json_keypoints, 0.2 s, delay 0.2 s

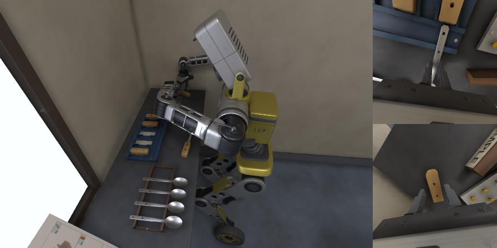R 406 -469 44, 0 0 -100, 40 92 0, 47. L 387 -157 43, -6 -1 -100, 12 -99 0, 13. Base. Camera 68 722 792, 20 -72 -66, -97 -24 -3
{"right": {"points": [405.7, -469.6, 164.4, 392.3, -500.0, 44.4, 419.0, -438.9, 44.4]}, "left": {"points": [393.5, -156.3, 162.8, 388.7, -173.9, 43.1, 384.7, -140.9, 43.0]}, "base": [0.0, 0.0, 0.000]}

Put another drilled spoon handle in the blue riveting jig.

{"right": {"points": [406.9, -469.4, 148.6, 393.5, -499.8, 28.6, 420.2, -438.7, 28.7]}, "left": {"points": [412.0, -153.9, 162.2, 407.0, -164.8, 42.4, 404.4, -145.0, 42.4]}, "base": [0.1, 0.0, 0.000]}
